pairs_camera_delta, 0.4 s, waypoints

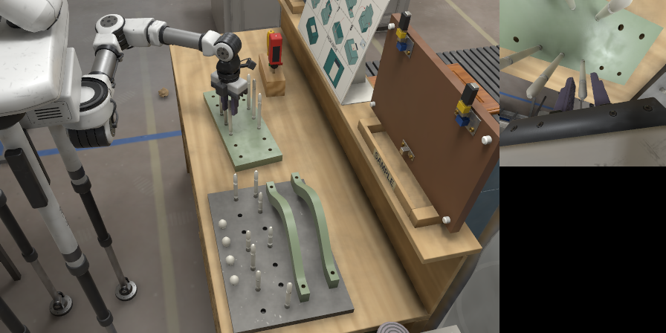R -63 -184 1477, 0 69 72, 77 46 -44, 28. Camera 1079, 0 -69 -72

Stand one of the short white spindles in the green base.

position x=+1 y=-32 z=-37
